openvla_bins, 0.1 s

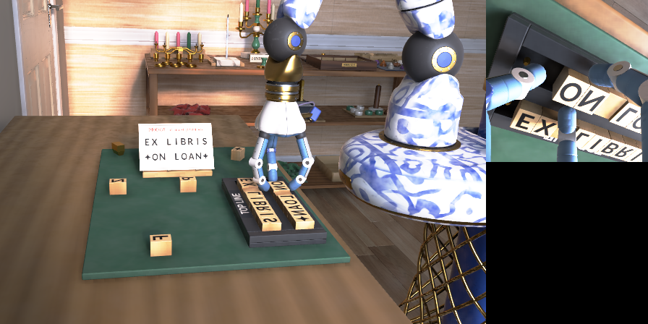R 62 34 957, -4 96 26, 20 26 -94, 42, tips 0 -29 147, 25 15 147, -25 15 146. Base. Camera 377, 5 -95 -32

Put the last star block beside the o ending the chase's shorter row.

128 122 126 128 128 128 76 128 128 128 128 128 128 128 128 128 128 128 128
